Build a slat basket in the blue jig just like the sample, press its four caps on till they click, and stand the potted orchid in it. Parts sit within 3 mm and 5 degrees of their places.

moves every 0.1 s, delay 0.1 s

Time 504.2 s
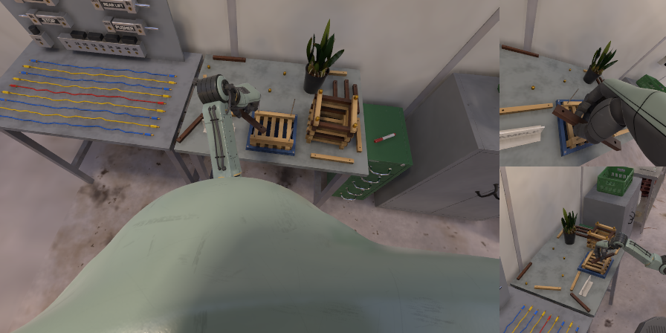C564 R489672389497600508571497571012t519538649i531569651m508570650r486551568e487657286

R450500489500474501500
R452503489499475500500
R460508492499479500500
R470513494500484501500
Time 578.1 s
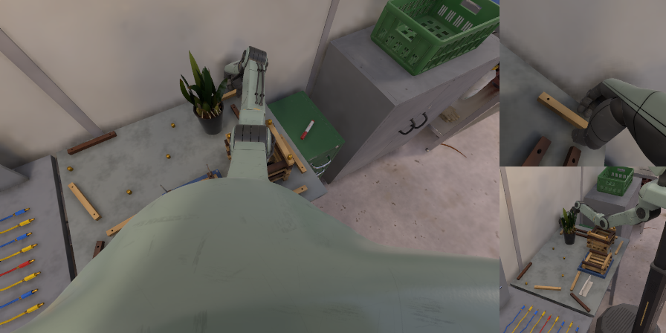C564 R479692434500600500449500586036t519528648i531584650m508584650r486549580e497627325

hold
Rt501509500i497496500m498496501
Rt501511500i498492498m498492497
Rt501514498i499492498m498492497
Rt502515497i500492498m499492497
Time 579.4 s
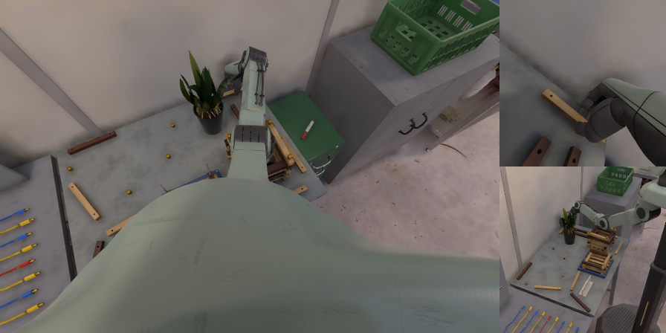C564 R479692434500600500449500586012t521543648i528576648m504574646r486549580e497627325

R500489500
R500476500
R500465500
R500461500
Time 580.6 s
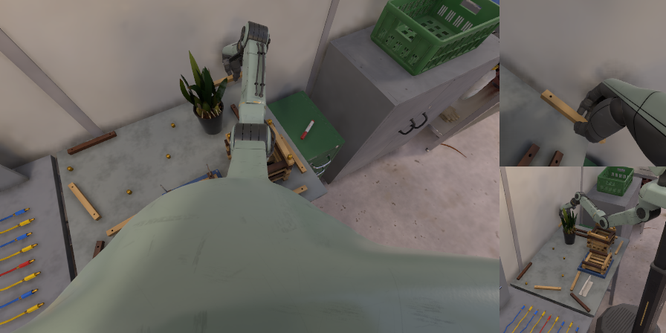C564 R479671434500600500449500586012t521543648i529576648m505574646r486549580e497627326

R500485500e500484500
R500478500e500479500
R500473499e500478501
R500474500e500478501
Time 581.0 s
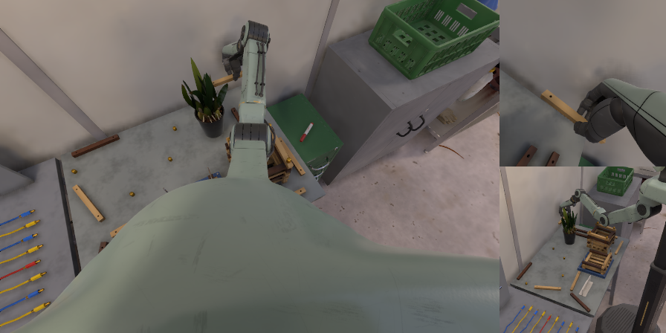C564 R479670434500600500449500586012t521543648i529576648m505574646r486549580e497628326

R500479500e500479500
R500481500e500480500
R500481500e500480500
R500480500e500480500
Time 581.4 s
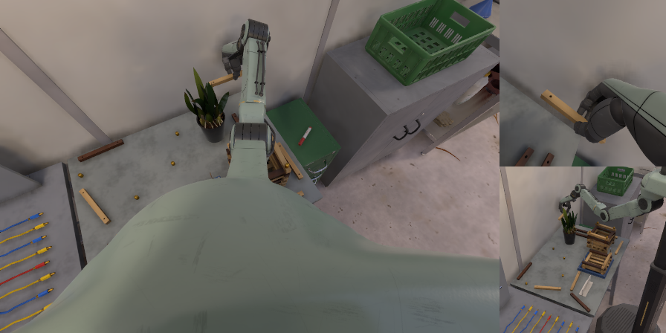C564 R479669434500600500449500586012t521543648i529576648m505574646r486549580e497627326

R500481500e500480500
R500485500e500481499
Re500488499
hold
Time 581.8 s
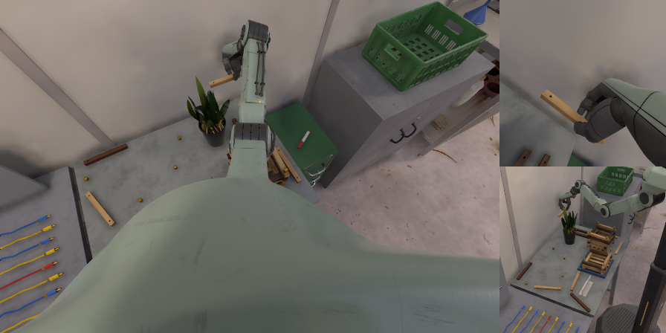C564 R479671435500600500449500586012t521543648i529576648m505574646r486549580e497627326

hold
hold
hold
R512498493500501500500
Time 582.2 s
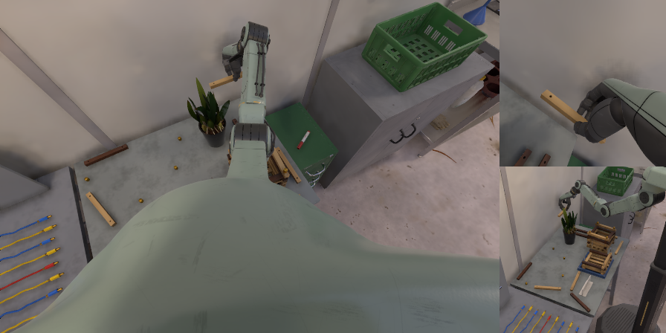C564 R479671434500600500449500586012t521543648i529576648m505574646r486549580e497627326

R526497487500503500500
R537497482499505500500
R543496479499505500500
R546496478499505500500
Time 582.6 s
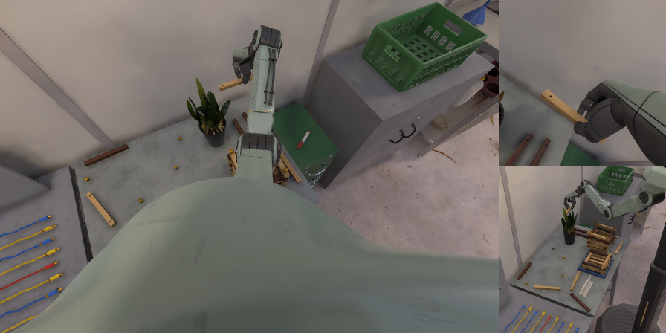C564 R492670428500600500454500589012t521543648i529576648m505574646r486549580e501631322

R546497476498505500500
R542496472498506500500
R537496466498506500500
R525495458498507499500
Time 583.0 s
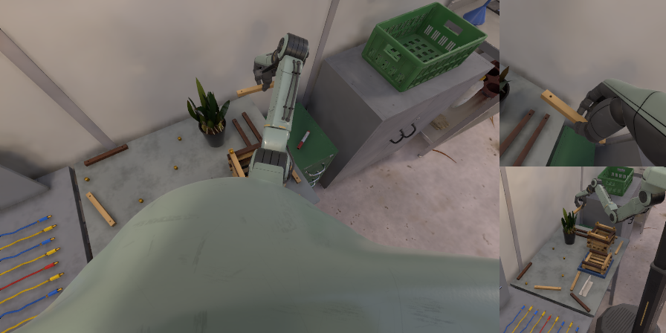C564 R509669419499600499460501592012t521543648i529576648m505574646r486549580e509638314

R512495453498508499500
R497496451498507500500
R485496452497506500500
R477497454497505500500
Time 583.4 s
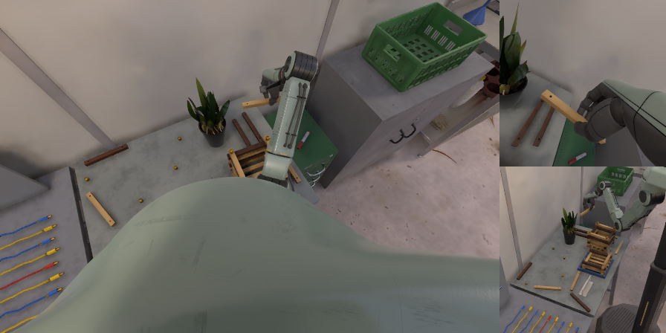C564 R514666397499600498472502596012t521543648i529576648m505574646r486549580e509649300

R474497456498505500500
R473497457498505500500
R473498459498505500500
R479506469498503500500
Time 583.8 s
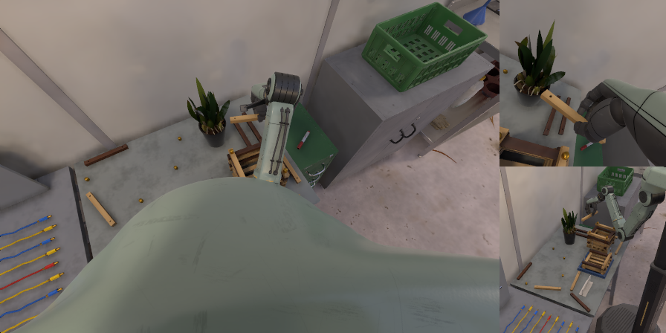C564 R505665379499600497479503598012t521543648i529576648m505574646r486549580e503657285

R488513481498502500500
R495510492
hold
hold
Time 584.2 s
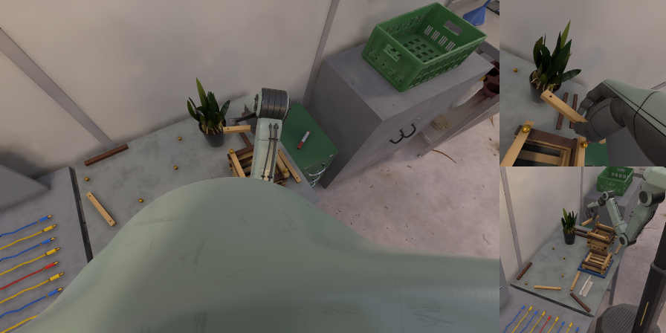C564 R499668370500600495482505598012t521543648i529576648m505574646r486549580e499661275

hold
B499500501
B493500507
B481500517
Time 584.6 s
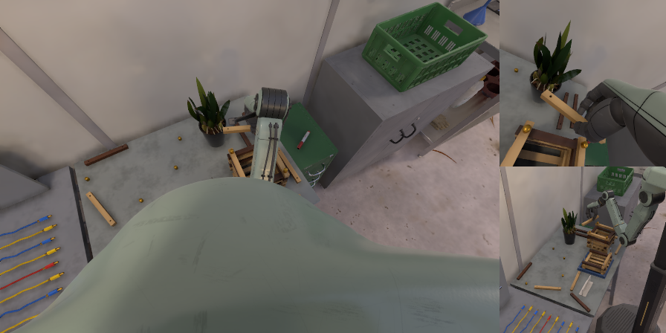C564 R499669370499600495482505598012t521543648i529576648m505574646r486549580e500661276

R500499498 B468499528
R499497495 B458499538
B451498543
B449498546
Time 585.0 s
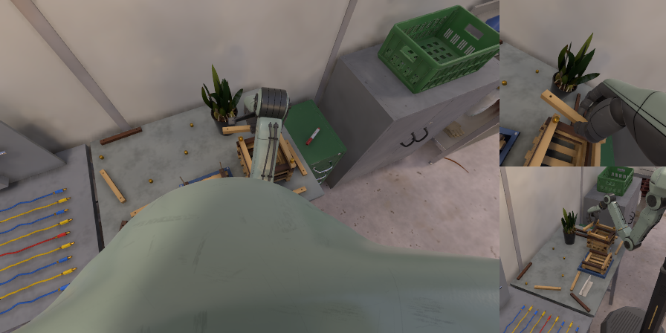C564 R499669369499600494482505598012t521543648i529576648m505574646r486549580e500661275

R500501501 B450498544
B456498538
B465499530
B477499519
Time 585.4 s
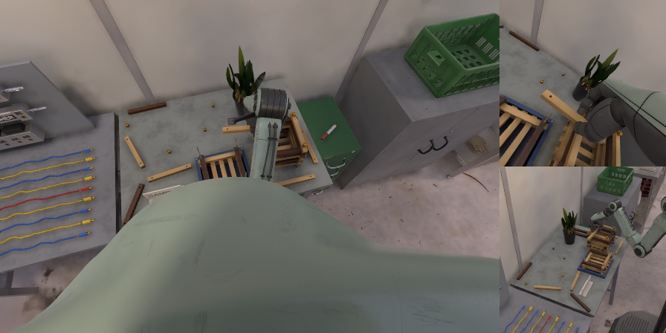C564 R498668370499600495482505598012t521543648i529576648m505574646r486549580e499661276

R501501503 B491500508
hold
R501502504
hold
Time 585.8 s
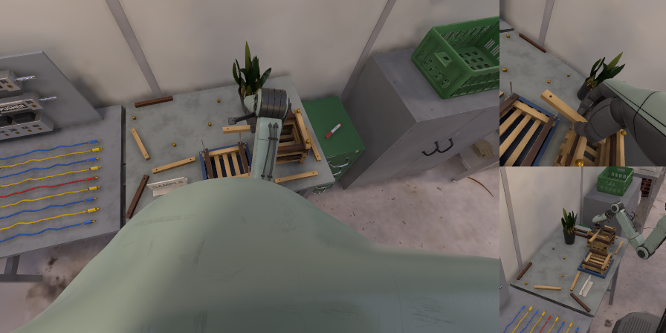C564 R499668370499600495482505598012t521543648i529576648m505574646r486549580e499661276

hold
hold
hold
hold
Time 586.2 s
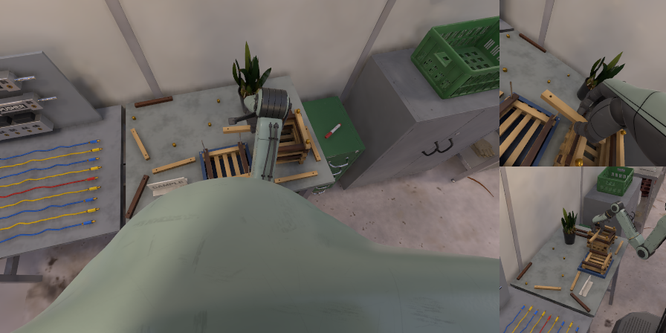C564 R499668370499600495482505598012t521543648i529576648m505574646r486549580e499661276

R488502501500498500500
R475503499500495500500
R465504498500493500500
R459505498500492500500
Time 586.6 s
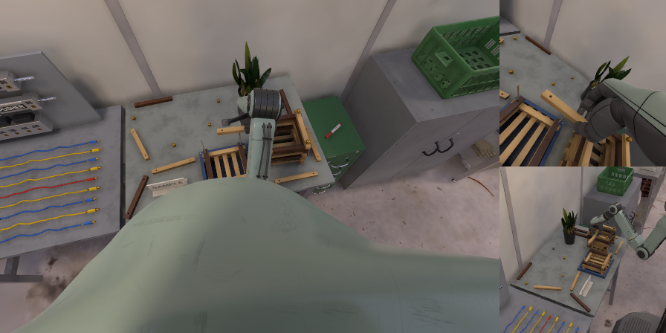C564 R492670370500600495477505597012t521543648i529576648m505574646r486549580e498661275

R461505499500492500500
R468505500500493501500
R478503500500495501500
R486502499
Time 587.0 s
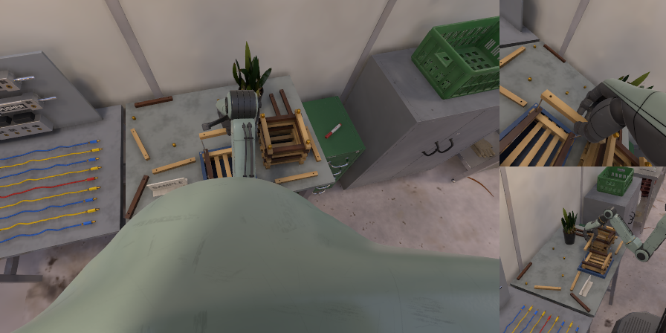C564 R476672369501600494467505594012t521543648i529576648m505574646r486549580e494661274

R493501499500499500500
hold
hold
R500500500500500501500
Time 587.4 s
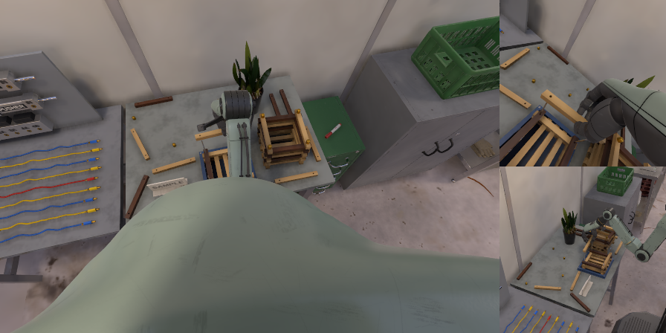C564 R473672369501600494465506594012t521543648i529576648m505574646r486549580e493661274

hold
hold
hold
R500505498501502500500
R500510496502503501500
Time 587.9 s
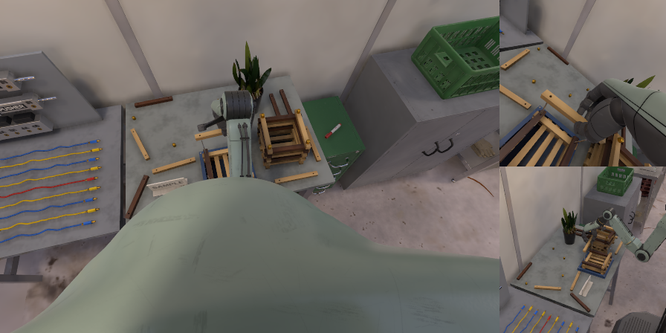C564 R473672369500600494465505594012t521543648i529576648m505574646r486549580e493661274

R500511497501502501500
R500508499
R500508500500501500500
R500507500
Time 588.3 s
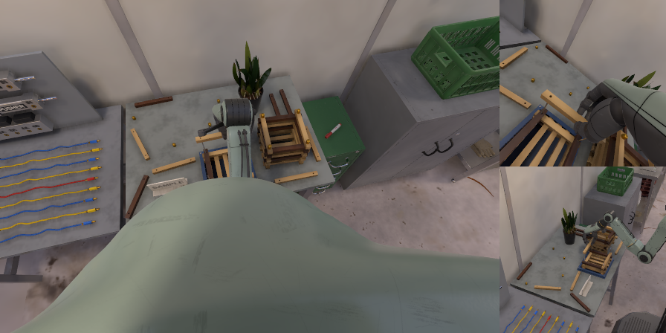C564 R473676368499600496468504595012t521543648i529576648m505574646r486549580e493662270

R499504500
hold
hold
R500514500
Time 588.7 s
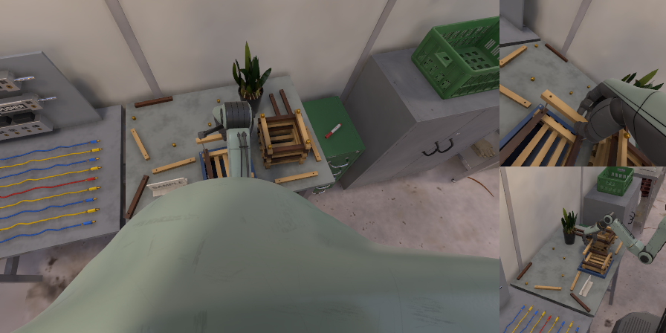C564 R473678368499600496469504595012t521543648i529576648m505574646r486549580e493663269

R500530500
R500539499
R500539499
R500531499
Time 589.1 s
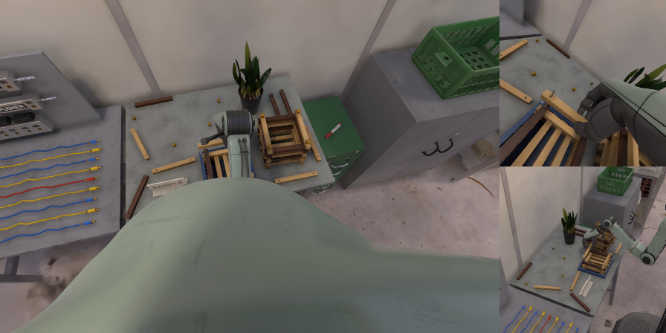C564 R473689368499600496469504595012t521543648i529576648m505574646r486549580e494664264

R500519500
R500509500
R500503500
hold
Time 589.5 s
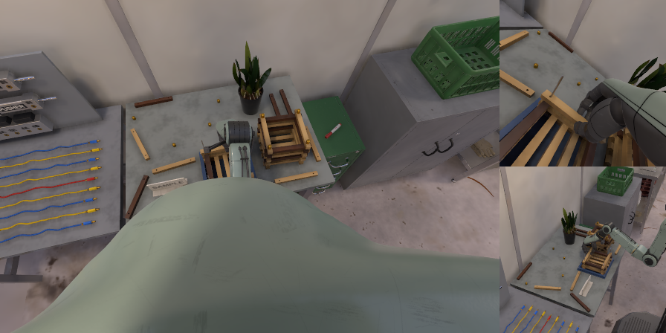C564 R473699368499600496469504595012t521543648i529576648m505574646r486549580e494664261

hold
Rt500508498i500496499m500496499
Rt499500500i500499500m500499500
Rt500499500i500501500m500501500
hold
Rt500500499i500501500m500501500
Ri500501500m500501500
Rt500499500i500501500m500501500
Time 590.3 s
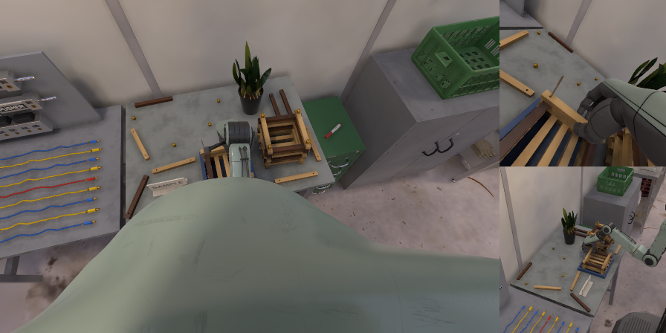C564 R473699368499600496469504595016t521541648i529577648m505575647r486549580e494664261

Ri500501500
hold
Rt500498500m501501500
Rt499494500i501502501m502503502
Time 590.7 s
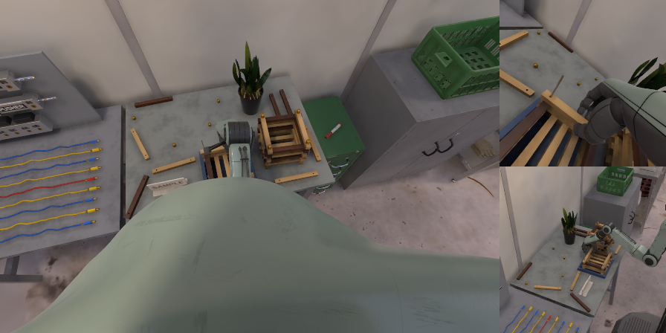C564 R473699368499600496469504595018t521540648i529578648m505576647r486549580e494664261

Rm503503502
R500492500t499495500m502502502
R500478500t499497501i501500501
R501464501m501500501
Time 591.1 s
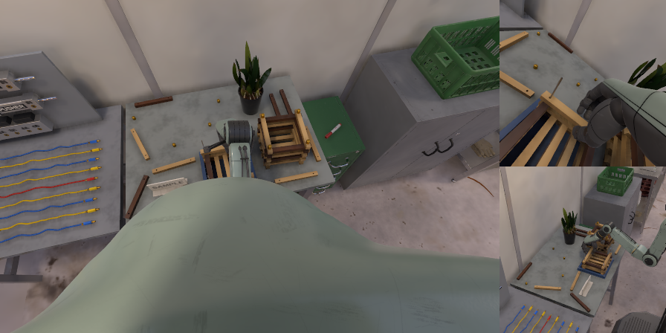C564 R473696368499600496469503595027t520534648i530580649m507579649r486549580e494664261

R504454501500501500500m501500501
R513452503499505500500
R526458506499510500500
R539470510498515500500
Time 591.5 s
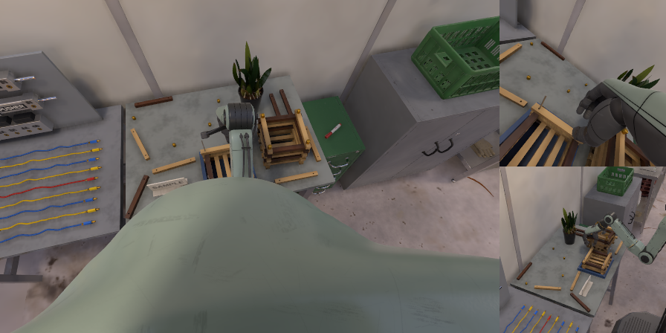C564 R476679368499600496472503596028t520532649i531580650m508579650r486549580e494663268

R548484512498519501500
R552494513498520500500
R552499513498520500500
R552500513499520500500
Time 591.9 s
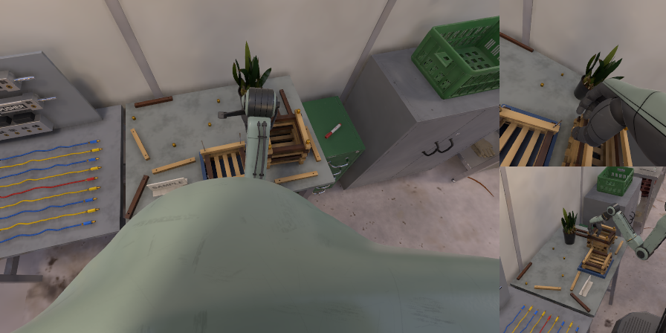C564 R498671374496600494501506600028t520532649i531580650m508579650r486549580e497661276

R553500513499521499500
R553500513499521499500
R553500513499521499500
R553500514499521499500
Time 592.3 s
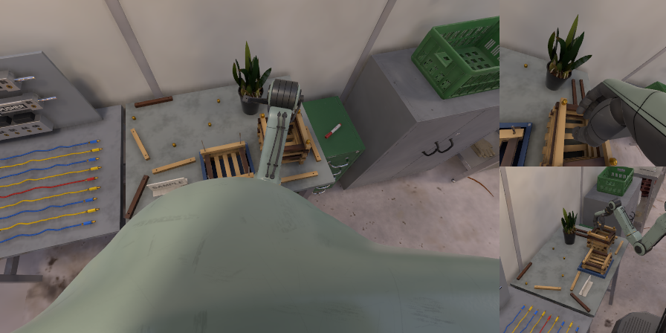C564 R521671380493600494532508594028t520532649i531580650m508579650r486549580e503658282

R553500513499520499500
R552501513499520499500
R552501513499521499500
R550505512499522499500
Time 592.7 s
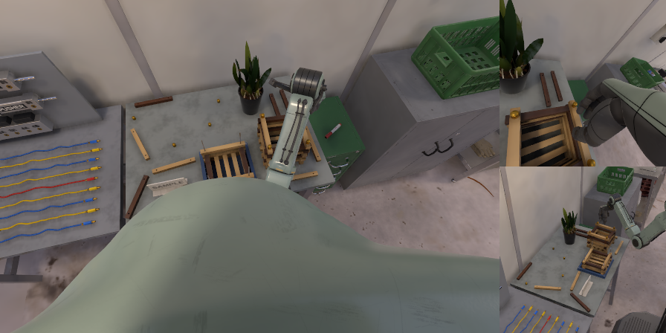C564 R544671386491599494560510580028t520532649i531580650m508579650r486549580e510654290

R544512511499522499500
R534520508499520499500
R523525506500517499500
R514529503500515499500
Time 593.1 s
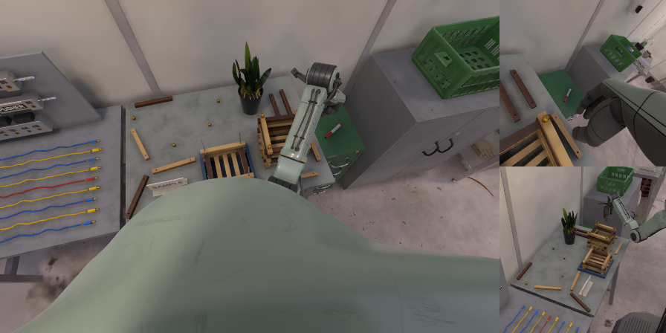C564 R561677390489599495581512557028t520532649i531580650m508579650r486549580e515649298

R508531502500514499500
R503533501499512499500
R501534500499511499500
R500533500500511499500
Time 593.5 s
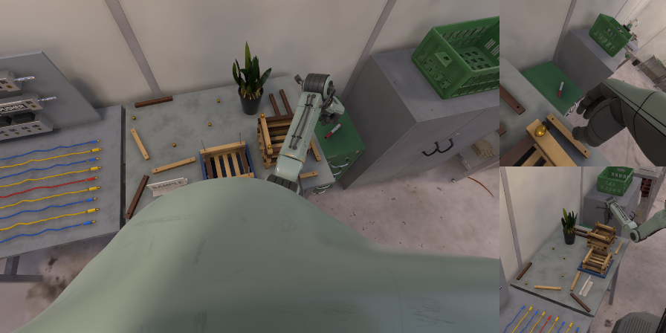C564 R564691391488599496591513540028t520532649i531580650m508579650r486549580e515648299

R499533500500511499500
R499529500500509499500
R500521500500507500500
R500513500500505500500
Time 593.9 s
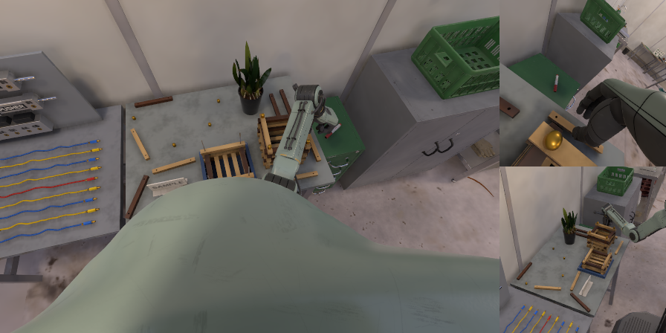C564 R564704391488599497596512526028t520532649i531580650m508579650r486549580e514648300

hold
hold
hold
R500500499
hold
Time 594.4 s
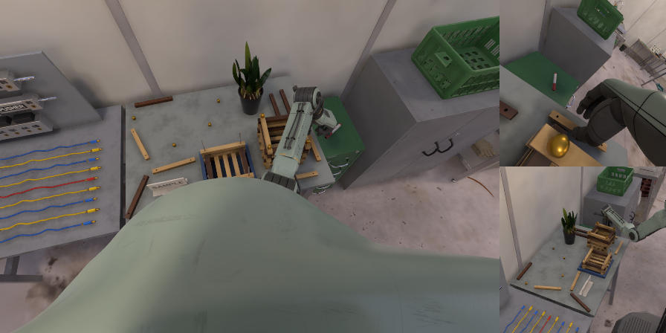C564 R564706391488599498597512522028t520532649i531580650m508579650r486549580e514647300

R500500500
hold
hold
R501509492500499500500
R502518486500498500500
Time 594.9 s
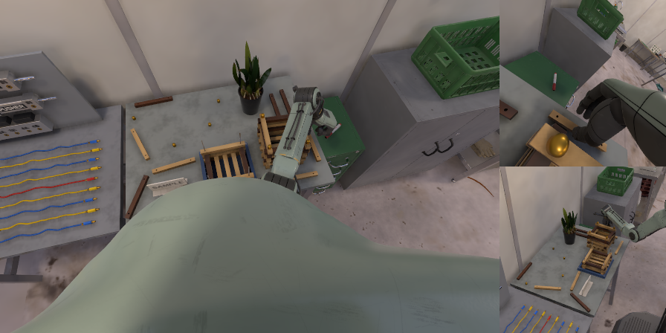C564 R564706391488599498597512523028t520532649i531580650m508579650r486549580e514648300

R501523488
R501520495
R500513498
hold
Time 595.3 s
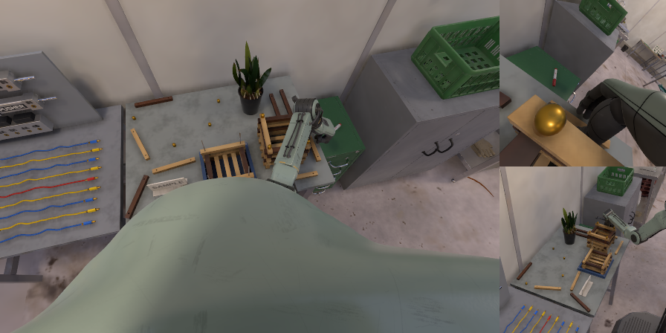C564 R565714387488599497596512524028t519532649i531580650m508579650r486549580e514650296

hold
hold
hold
hold
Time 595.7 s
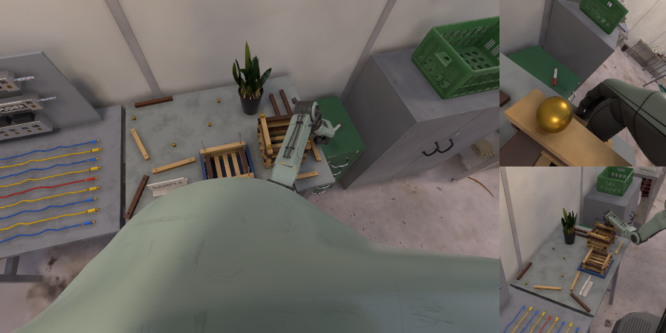C564 R565716387488599497596512524028t519532649i531580650m508579650r486549580e514650296

Rt500510500i498496500m498495500
Rt502516497i498492498m498492497
R500500500t502516497i498492498m498492497
Rt503518495i499492498m499492497
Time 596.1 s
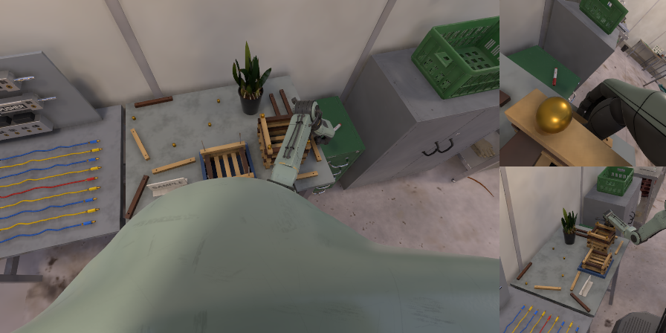C564 R565716387488599497596512524015t520541648i529575650m507575649r486549580e513650296

Rt502518494i499492497m499492496
hold
Ri499491497m499492496
hold
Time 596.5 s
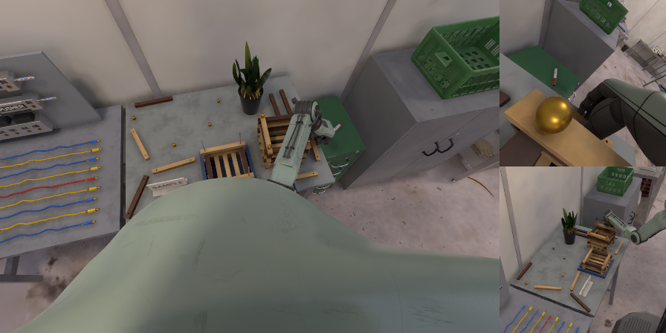C564 R565716387488599497596512524012t521543648i528576649m505574648r486549580e513650296

hold
R500486500
R500472500
R500460500
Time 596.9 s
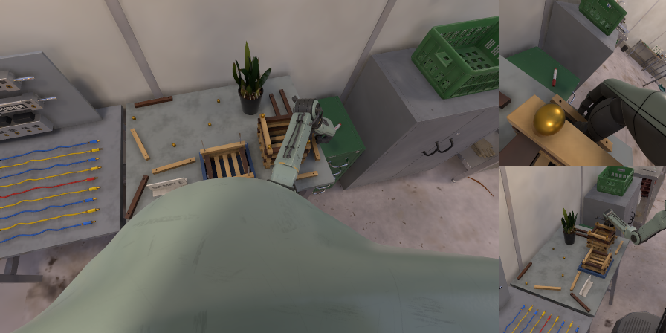C564 R565714387488599497596512524012t521543648i528576649m504573648r486549580e513650296

R500453500
R500450500
R499450500
R495451503499501501500
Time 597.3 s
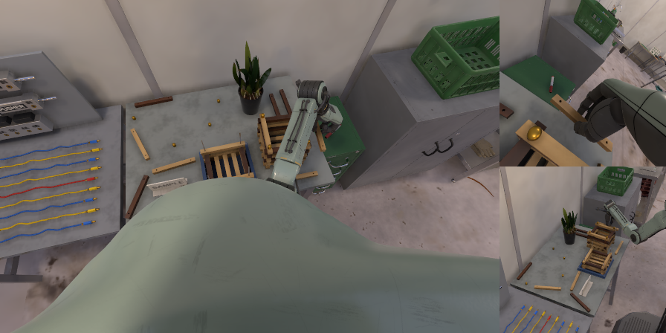C564 R565692387489599498596512524012t521543648i528576649m504573648r486549580e514650297

R489453506499504501500
R479460512499508501500
R468470517500511502500
R461481520500514503500
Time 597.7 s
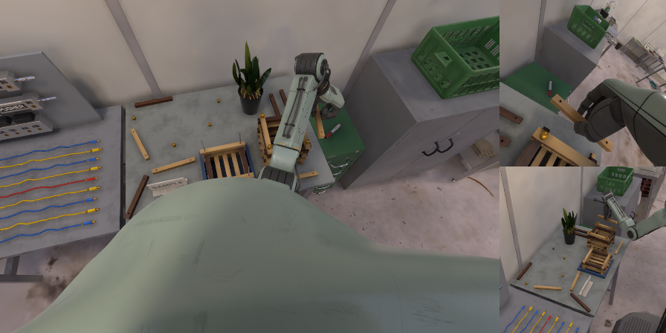C564 R558673390487599499598513516012t521543648i528576649m504573648r486549580e513645304

R459490521500515503500
R465494518500512502500
R474497513500509502500
R487498506
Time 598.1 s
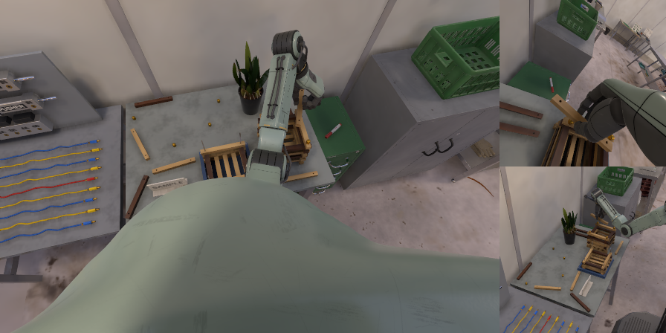C564 R543669398484599503599516498012t521543648i528576649m504573648r486549580e507639313

R497499502500501501500
hold
hold
B497500503
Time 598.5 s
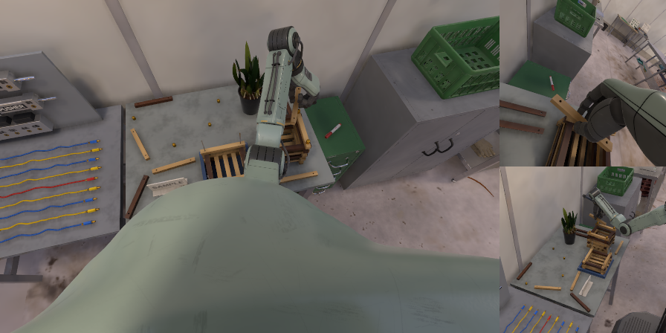C564 R539669400483598503598517494012t521543648i528576649m504573648r486549580e506637316

B489500512
B478500525
R499498497 B468499537
R498497496 B459498548
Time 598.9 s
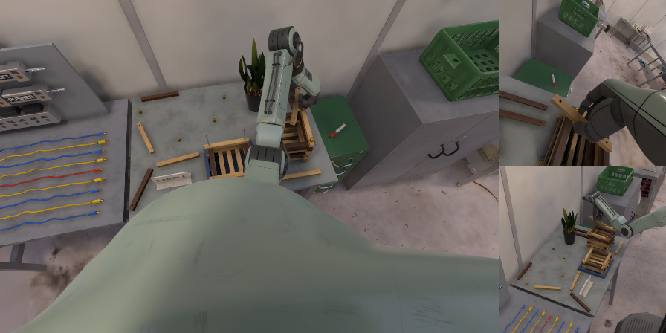C564 R539669399483598503598517494012t521543648i528576649m504573648r486549580e507637316

B453498554
R499499499 B449497557
B448497559
B450497555
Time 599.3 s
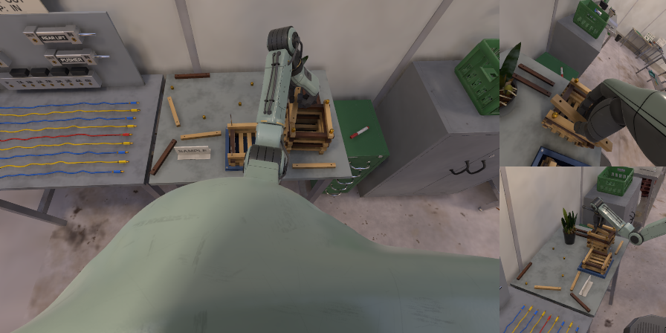C564 R539669400483598503598517494012t521543648i528576649m504573648r486549580e508637318

B456498549
B463498541
R501501502 B472499531
B482499519
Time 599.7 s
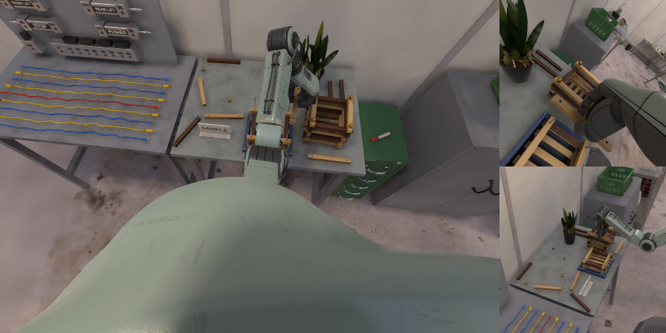C564 R539668400483598503598517494012t521543648i528576649m504573648r486549580e507637318

R502502502
hold
R501501502
hold
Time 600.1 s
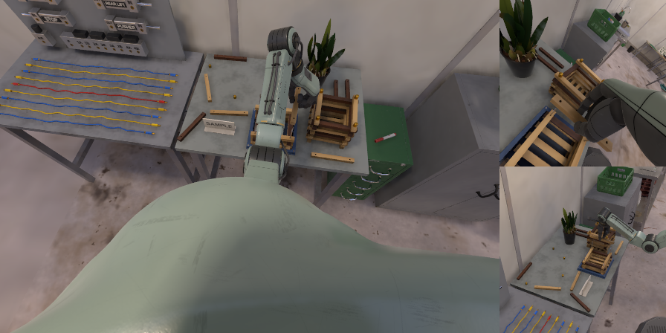C564 R539669400483598503598517494012t521543648i528576649m504573648r486549580e506637316

hold
R500500498
R499506499
R499512500
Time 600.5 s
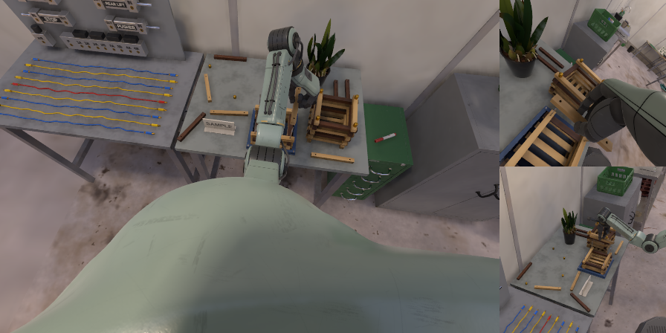C564 R539669400483598503598517494012t521543648i528576649m504573648r486549580e506637316

R499510500
hold
hold
hold
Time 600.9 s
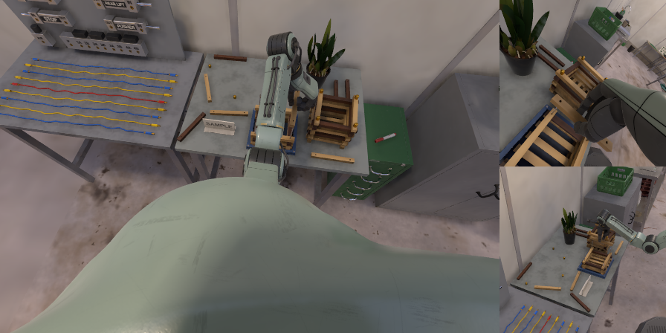C564 R539672399483598503598517494012t521543648i528576649m504573648r486549580e506638314

hold
hold
hold
hold
